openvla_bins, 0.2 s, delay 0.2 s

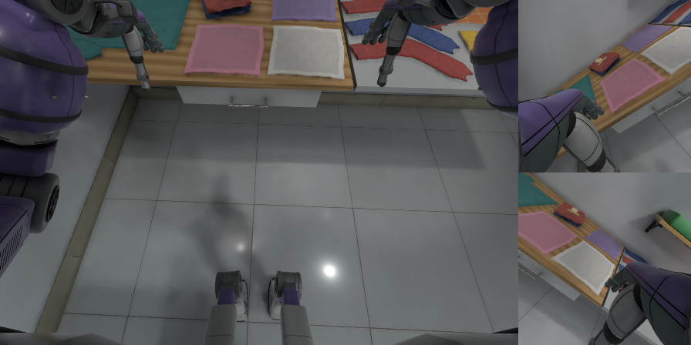R 231 -228 418, 0 41 91, 0 -91 41, 96, tips 15 -12 123, 21 106 124, 4 106 125, -13 107 122. L -230 -230 451, 0 41 91, 0 91 -41, 96, tips 15 12 123, 21 -106 124, 4 -106 125, -13 -107 122. Base. Head 0 66. Camera 1262, 0 -41 -91

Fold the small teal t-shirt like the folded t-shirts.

128 128 128 128 128 128 255 128 128 128 128 128 128 128 128 128 128 128 128 128 128 128 128 128 128 255 128 128 128 128 128 128 128 128 128 128 128 128 134 134 128 128 128
